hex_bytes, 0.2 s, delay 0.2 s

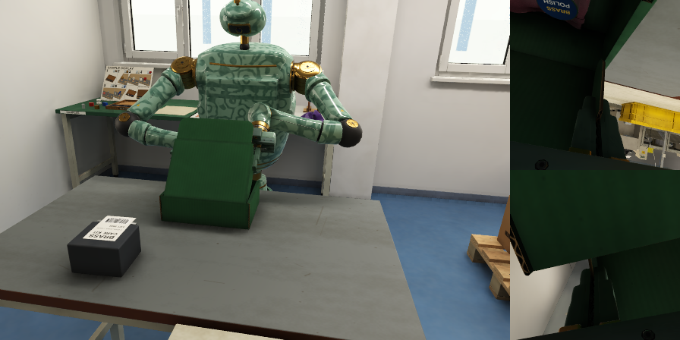R -227 390 1076, -20 7 -98, 98 -3 -20, 2. L 0 364 1039, -13 53 -84, 99 2 -15, 2. Base. Camera 1296, 1 34 94, 100 -2 0

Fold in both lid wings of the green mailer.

800800800800800800FFF8008008008027F8808B65800800800
